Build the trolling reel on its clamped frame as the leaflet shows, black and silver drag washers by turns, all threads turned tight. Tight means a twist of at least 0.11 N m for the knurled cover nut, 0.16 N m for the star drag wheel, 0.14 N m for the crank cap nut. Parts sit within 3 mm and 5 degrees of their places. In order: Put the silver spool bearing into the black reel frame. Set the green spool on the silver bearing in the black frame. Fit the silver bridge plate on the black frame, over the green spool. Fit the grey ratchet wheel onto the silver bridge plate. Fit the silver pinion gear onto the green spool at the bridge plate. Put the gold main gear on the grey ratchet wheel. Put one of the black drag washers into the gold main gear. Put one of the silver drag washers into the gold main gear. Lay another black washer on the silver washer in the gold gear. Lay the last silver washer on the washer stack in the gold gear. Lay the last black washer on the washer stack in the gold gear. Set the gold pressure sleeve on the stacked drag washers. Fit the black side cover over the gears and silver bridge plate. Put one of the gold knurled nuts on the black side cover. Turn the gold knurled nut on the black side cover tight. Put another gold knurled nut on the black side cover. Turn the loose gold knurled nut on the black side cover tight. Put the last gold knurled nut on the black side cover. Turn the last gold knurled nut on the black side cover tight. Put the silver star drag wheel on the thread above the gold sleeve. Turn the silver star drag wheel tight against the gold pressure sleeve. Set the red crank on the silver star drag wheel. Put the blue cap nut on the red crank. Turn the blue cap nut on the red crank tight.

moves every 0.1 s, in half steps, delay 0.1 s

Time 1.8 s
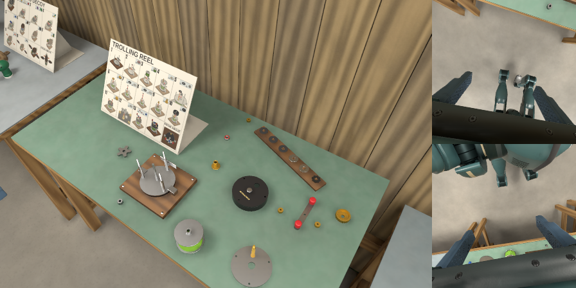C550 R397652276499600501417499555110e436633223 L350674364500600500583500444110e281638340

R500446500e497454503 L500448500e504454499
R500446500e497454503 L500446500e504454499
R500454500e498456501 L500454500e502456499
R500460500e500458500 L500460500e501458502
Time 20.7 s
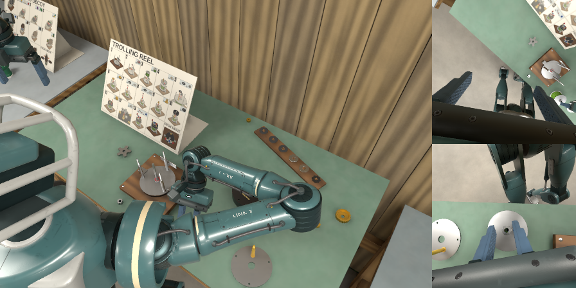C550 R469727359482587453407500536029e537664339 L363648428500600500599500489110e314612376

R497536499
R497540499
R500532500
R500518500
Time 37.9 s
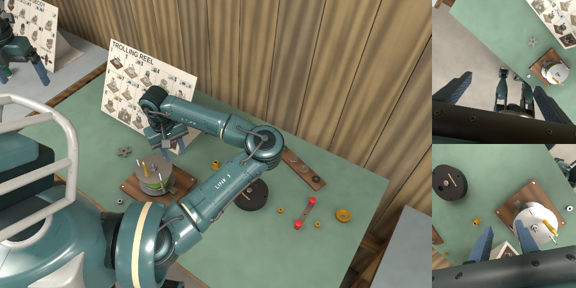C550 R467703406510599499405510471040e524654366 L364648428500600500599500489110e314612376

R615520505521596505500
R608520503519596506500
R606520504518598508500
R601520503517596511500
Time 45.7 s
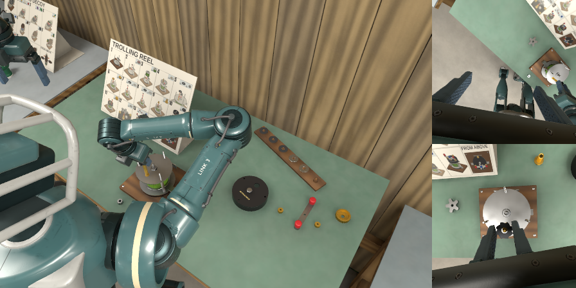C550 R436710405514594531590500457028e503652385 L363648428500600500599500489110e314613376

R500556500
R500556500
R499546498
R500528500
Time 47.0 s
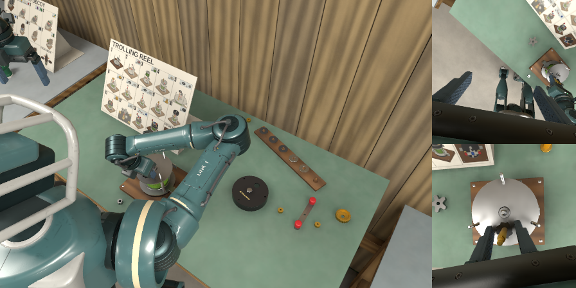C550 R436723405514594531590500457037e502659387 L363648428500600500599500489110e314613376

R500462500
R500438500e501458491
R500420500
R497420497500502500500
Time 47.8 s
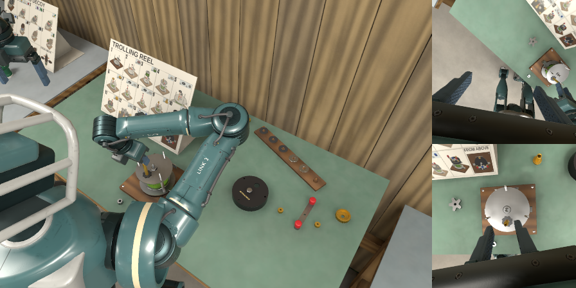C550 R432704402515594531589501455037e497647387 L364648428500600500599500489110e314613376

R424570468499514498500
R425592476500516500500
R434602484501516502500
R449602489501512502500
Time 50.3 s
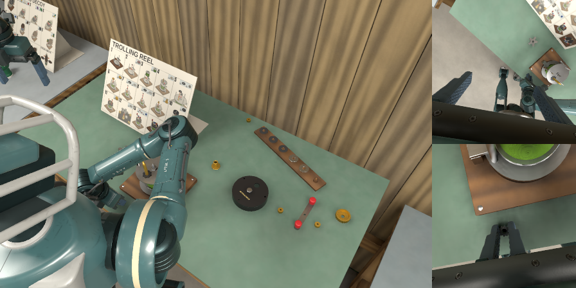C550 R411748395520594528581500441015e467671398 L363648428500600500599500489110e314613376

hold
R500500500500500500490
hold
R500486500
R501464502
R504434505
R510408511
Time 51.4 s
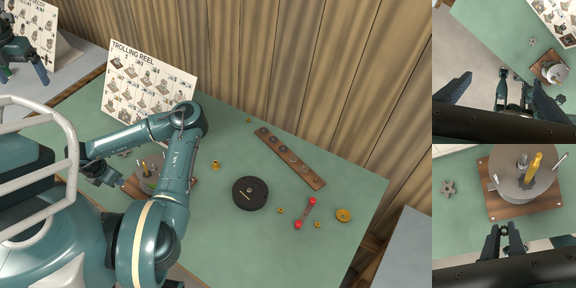C550 R417717400520594528581500441015e479653395 L363648428500600500599500489110e314612376

R565410538
R576424540
R582446538
R577474531
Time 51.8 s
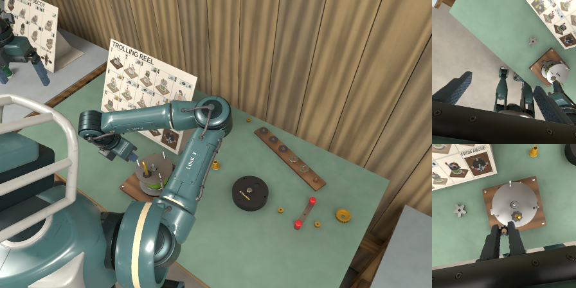C550 R432701408520594528581500441015e496646387 L363648428500600500599500489110e314613376

R558506519
R535532509
R516550503
R505558502
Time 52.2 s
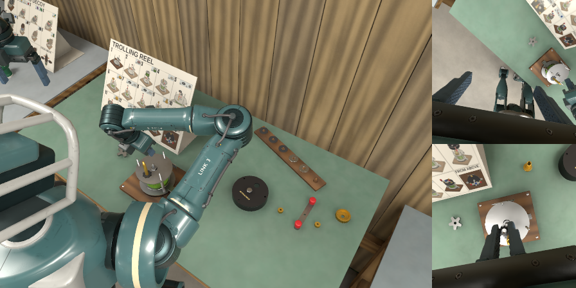C550 R441706411520594528581500441015e504650384 L363648428500600500599500489110e314613376

R501556502
R498546501
R497530499
hold
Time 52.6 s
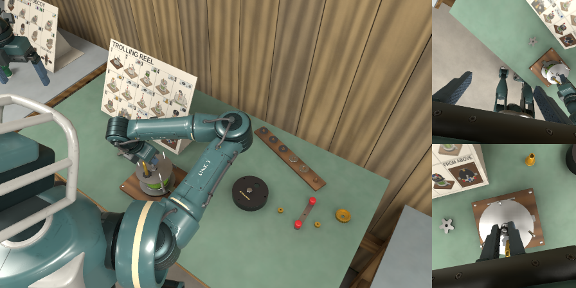C550 R441716411520594528581500441015e503655385 L363648428500600500599500489110e314613376

hold
R500500500
hold
R500502500
R502506499
R502510499
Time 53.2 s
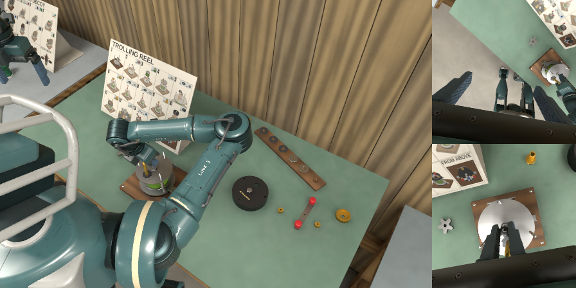C550 R441717411520594528581500441015e503656385 L363648428500600500599500489110e314613376

R500510500
R500510500
R501510502
R500510500
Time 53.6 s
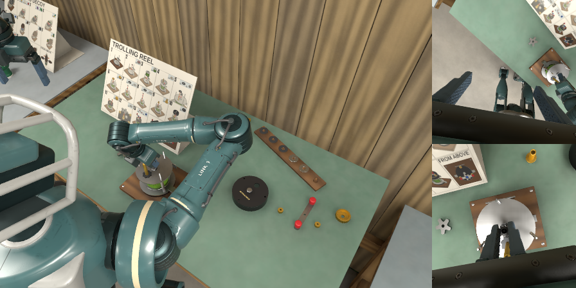C550 R441719411520594528581500441015e503657386 L363648428500600500599500489110e314613376

R500510500
R500510500
R500510500e496498501
R500508500
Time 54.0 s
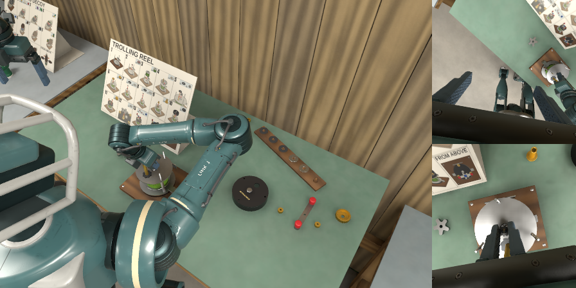C550 R441721411520594528581500441015e503657386 L363648428500600500599500489110e314613376

hold
hold
hold
R500500500500500500525
hold
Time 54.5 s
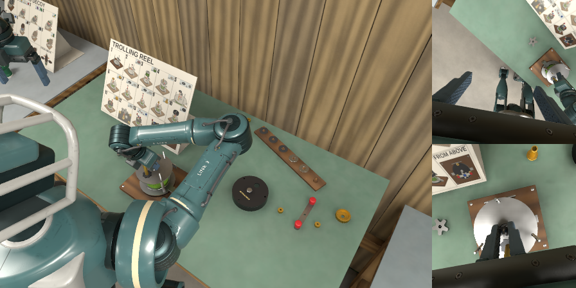C550 R441722411520594528581500441016e503657386 L363648428500600500599500489110e314613376

hold
hold
hold
hold
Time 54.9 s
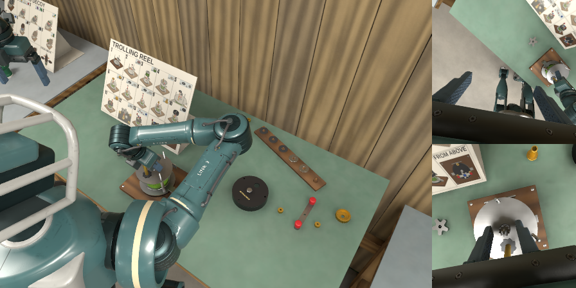C550 R441722411520594528581500441040e503657386 L363648428500600500599500489110e314613376

R500486500
R500464500
R508448499
R521448494
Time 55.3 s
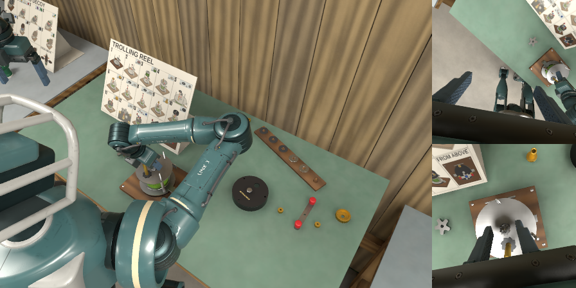C550 R441717411520594528581500441040e504654385 L363648428500600500599500489110e314613376

R551462488
R589478480
R616492475
R629502470e600516383
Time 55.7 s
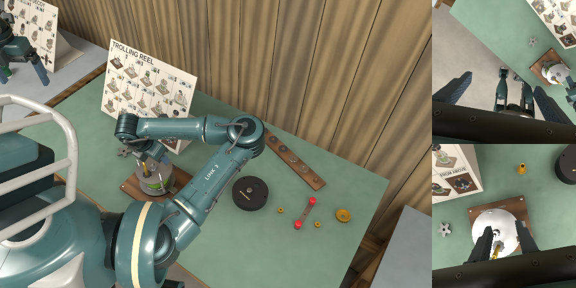C550 R455710408520594528581500441040e519654371 L363648428500600500599500489110e314613376

R628510470
R629514470
R629518470
R631518469
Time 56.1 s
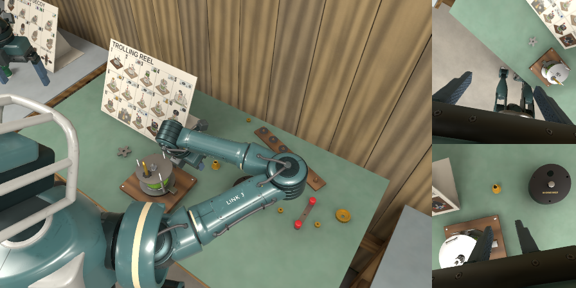C550 R482712402520594528581501441040e536661343 L363648428500600500599500489110e314613376

R628518470
R628520470
R628522472
R630524472
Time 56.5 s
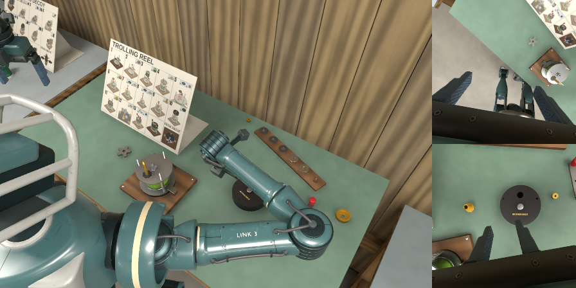C550 R510716396520594528581501441040e539668315 L363648428500600500599500489110e314613376

R628524470e484522416
R628524470e484520433
R626524471e485516448
R626526471e488508462
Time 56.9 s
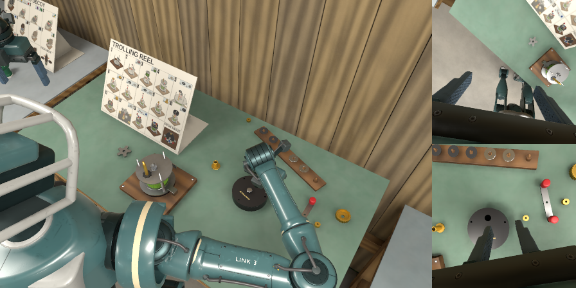C550 R537721391520594528581501441040e536672300 L363648428500600500599500489110e314613376

R628528470499500498500e492508477
R626530471e497504491
R626532471500500500500e500500500
R626534471e505496513
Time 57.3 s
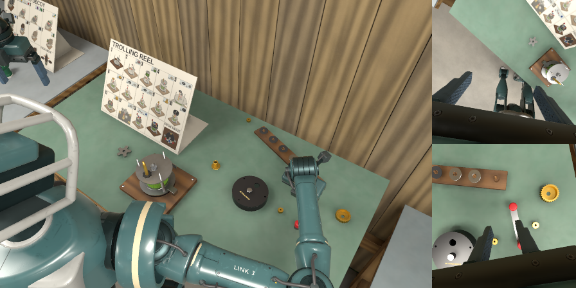C550 R564728384520594528581500441040e535673297 L363648428500600500599500489110e314613376

R614538475e510496526
R601544478e510498533
R576542485499500498500
R544536492
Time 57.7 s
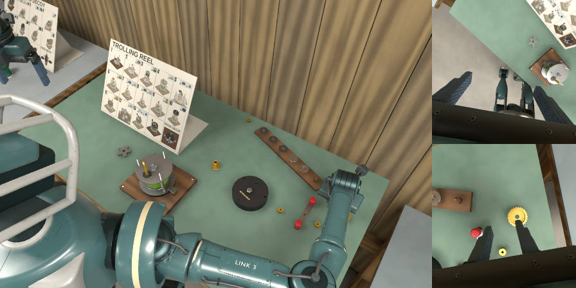C550 R587736379519594528581501441040e537672302 L364648428500600500599500489110e314612376

R521528499
hold
hold
hold
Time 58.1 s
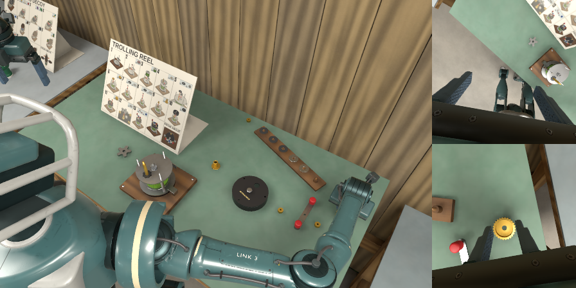C550 R591741378520594527581500441040e538671305 L363648428500600500599500489110e314612376

hold
hold
R497518499500500500516
R496536499
R497540499
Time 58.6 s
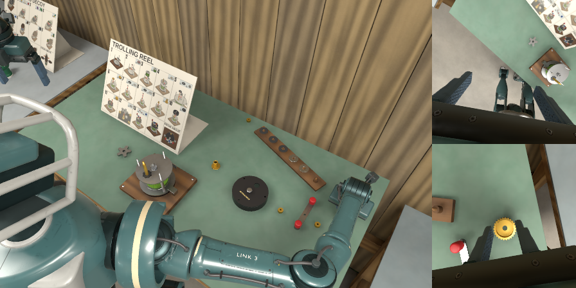C550 R591743378520594527581500441045e538671305 L363648428500600500599500489110e314612376

R500532500
R500518500
hold
hold
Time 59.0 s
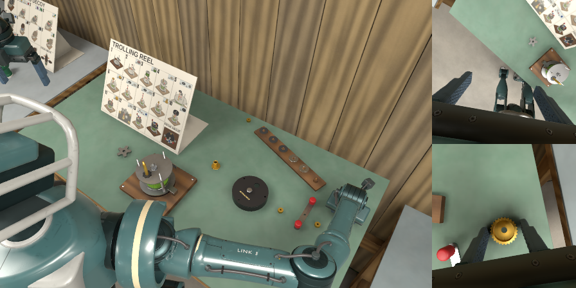C550 R591749378520594527581500441056e538671307 L363648428500600500599500489110e314612376

R500500500500500500481
hold
hold
hold
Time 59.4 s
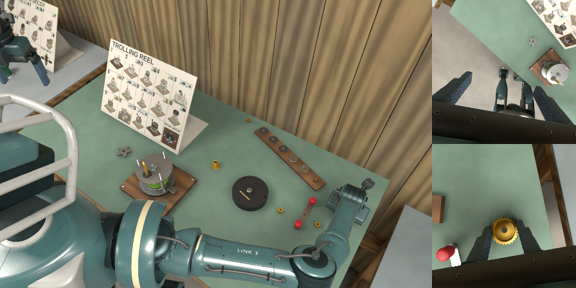C550 R591749378520594528581500441043e538671307 L363648428500600500599500489110e314612376

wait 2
R498496501500500500490
R494480500
R482460504
R453446511
R421438516e489508459
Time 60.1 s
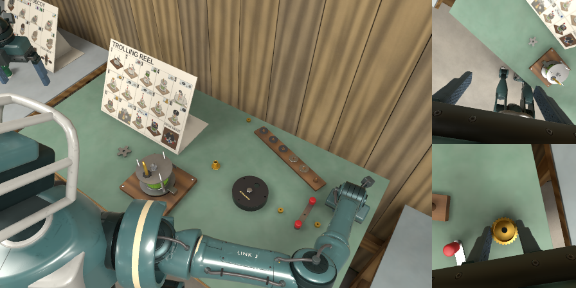C550 R588743379520594528581500441043e537671303 L364648428500600500599500489110e314612376

R399442520e487512460
R385448523e490510474
R381454524e495504485
R377456526
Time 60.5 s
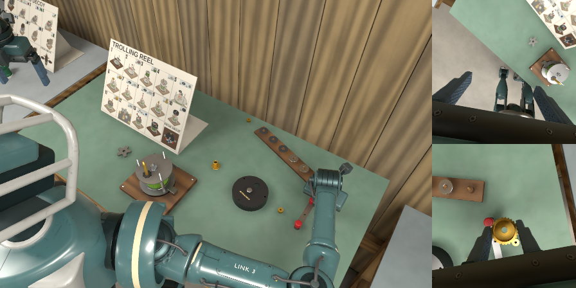C550 R566731383521594528581500441043e535673296 L364648428500600500599500489110e314612376

R379462523
R377462524
R377464524
R373464525
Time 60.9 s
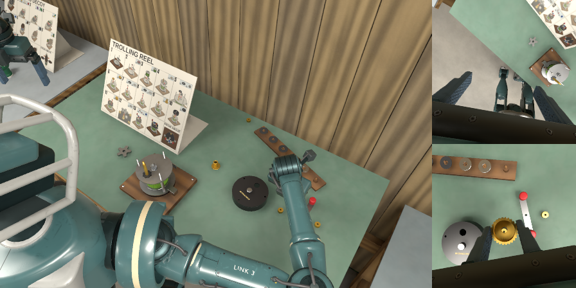C550 R541723388521594528581500441043e536671299 L363648428500600500599500489110e314613376

R375464524
R375466524
R375466524
R375468524
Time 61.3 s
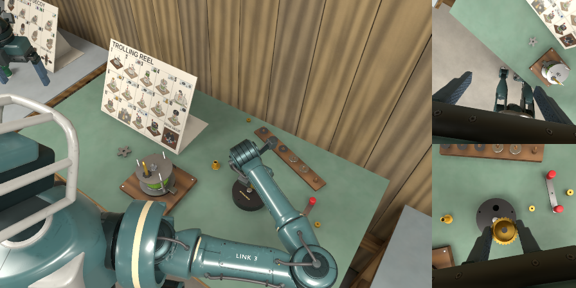C550 R515715392520594527581500441043e539668314 L363648428500600500599500489110e314613376

R377468524e498466618
R375468524e488454630
R377468524e474446633
R376470522
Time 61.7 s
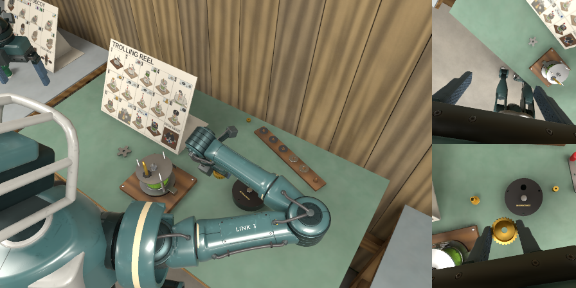C550 R488708397520594527581500441043e536659341 L364648428500600500599500489110e314612376

R374470523
R374472523501500502500
R372476523
R374482523e399458607
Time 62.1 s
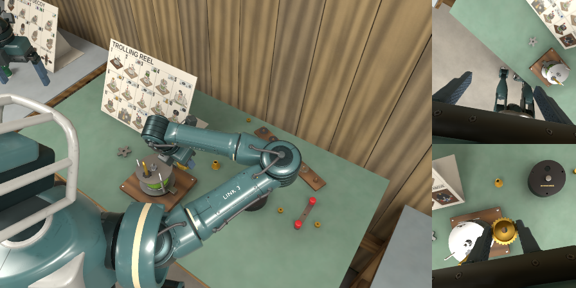C550 R462702401520594527581500441043e520650369 L363648428500600500599500489110e314613376

R386492520
R404500518
R434514511
R464520507
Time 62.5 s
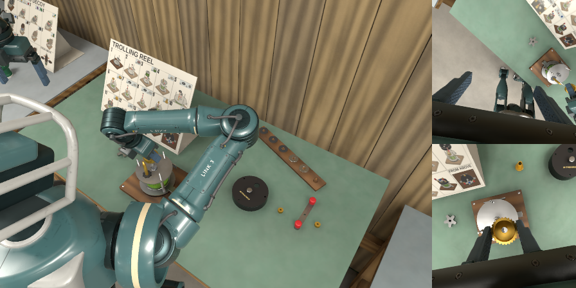C550 R439701405520594527581500441043e501645384 L363648428500600500599500489110e314612376

R488516502
R498506501
hold
hold
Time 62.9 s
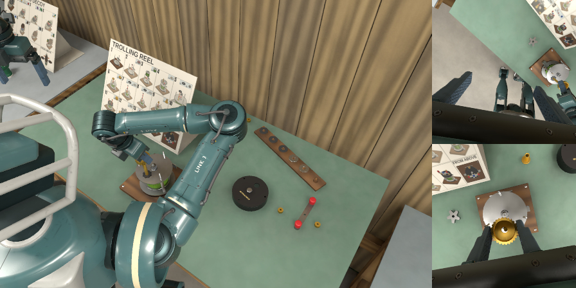C550 R437704406520594527581500441043e500646385 L363648428500600500599500489110e314612376

R500512500
R499528498500502500500
R499538496
R499542498
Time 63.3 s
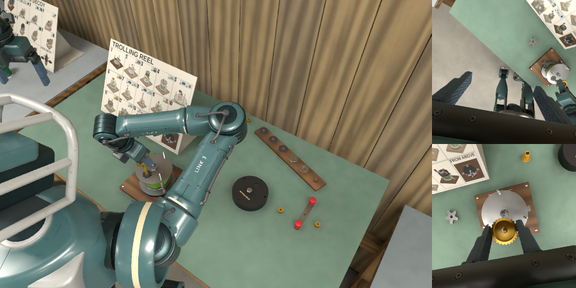C550 R437708405520594527580500440043e500649386 L363648428500600500599500489110e314612376

R500550500
R498556501
R498550501
R500538500
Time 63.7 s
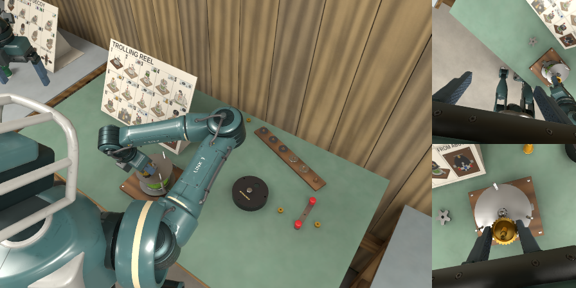C550 R436719405520594527580500440043e499655388 L363648428500600500599500489110e314612376

R500520500
hold
hold
hold
R500498500500500500510
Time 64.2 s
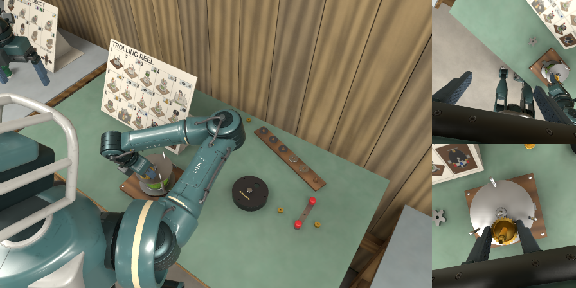C550 R436722405520594527580500440043e499656388 L363648428500600500599500489110e313612376

R500498500500500500508
hold
hold
R500486500e503486497
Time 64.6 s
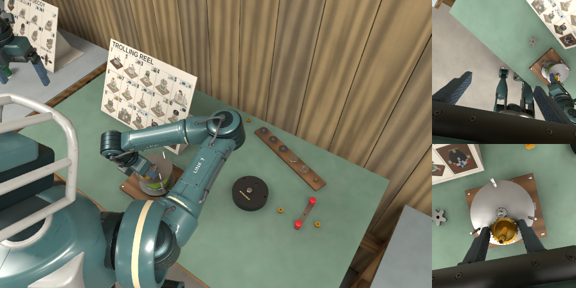C550 R436722405520594527580500440051e499656388 L363648428500600500599500489110e313612376

R500460500e502472493
R500436500e507464489
R500424500e506460487
R510432503e513464483
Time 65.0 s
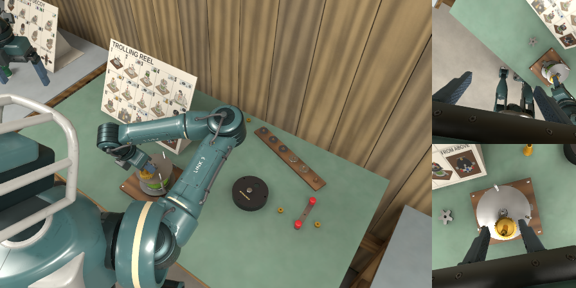C550 R436710405520594527580500440051e500649386 L363648428500600500599500489110e314613376

R522450509500498500500
R552472519500494500500
R586492530498492501500
R610506539498488501500
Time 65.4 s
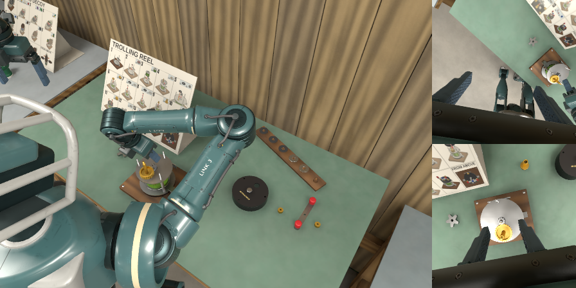C550 R447703409518594527582500443051e510648379 L363648428500600500599500489110e314613376

R620516543500486500500
R622522543500484500500
R621524541500482500500e563530417
R622526543500480500500e552526421
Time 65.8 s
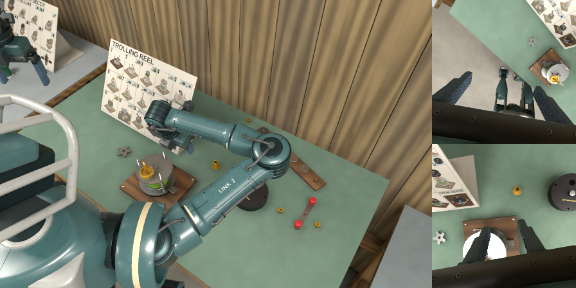C550 R472707418514595529588501453051e527655362 L363648428500600500599500489110e314613376

R619526542500480500500
R621528539499480498500
R621530539501480497500
R619532542502480499500
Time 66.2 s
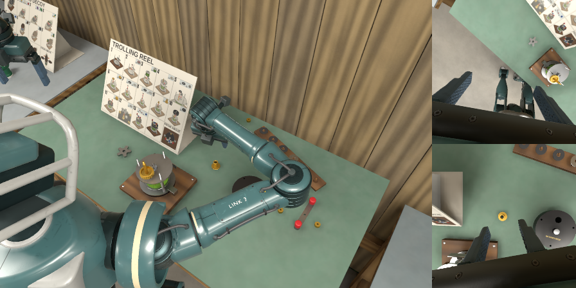C550 R498713427510595531594500467051e534661349 L363648428500600500599500489110e313612376

R619532540502480499500
R621534541502480499500
R619536540502482499500e500508500
R617538540502484499500
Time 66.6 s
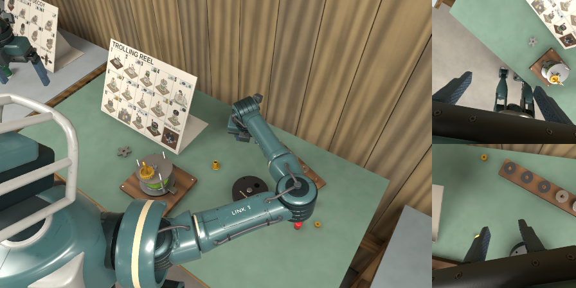C550 R524721436506594532598501480051e535664345 L363648428500600500599500489110e314613376

R614540539502484499500
R607548536502488499500
R595554532502492499500
R566552523
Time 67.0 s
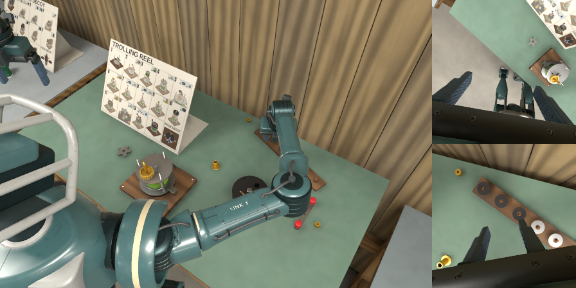C550 R547730443503594533599501488051e533668352 L363648428500600500599500489110e314613376

R533542516
R512530509
hold
hold
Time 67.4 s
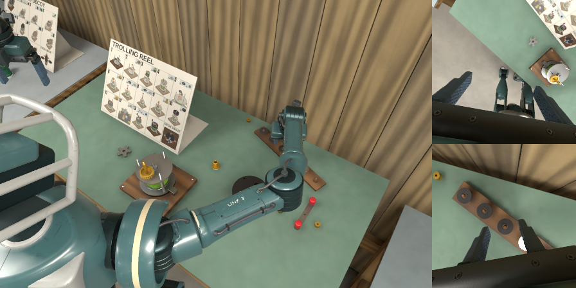C550 R552737445503594534599501489051e531671355 L363648428500600500599500489110e314613376

hold
hold
hold
R501518502500498500495
R501536502
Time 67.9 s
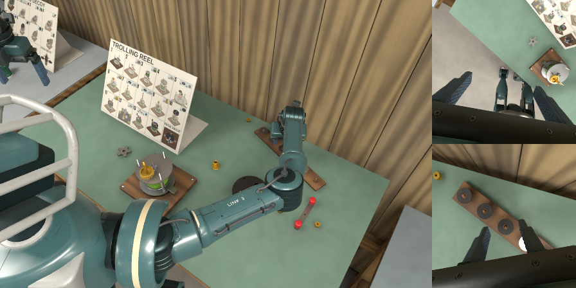C550 R551737445503594534599500489051e531672356 L363648428500600500599500489110e314613376

R499540503500498500500
R501532502
R501516502
R500506500
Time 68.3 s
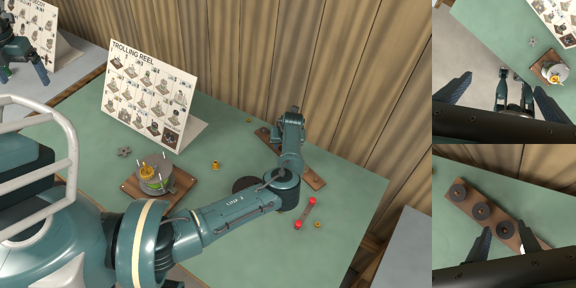C550 R552744446503594534599500490046e530674357 L363648428500600500599500489110e314613376

hold
hold
R500500500500500500481
hold
hold
